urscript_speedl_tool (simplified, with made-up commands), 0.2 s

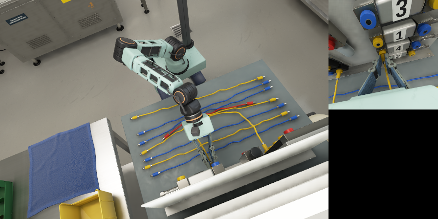R 28 794 159, 25 65 -72, -94 0 -34, 13. Camera 934, -17 88 44, 98 19 0

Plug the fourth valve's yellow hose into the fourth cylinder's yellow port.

speedl(in_tool([0.000, 0.000, 0.001, 0.00, 0.00, 0.00]), a=5)
rq_move(210)
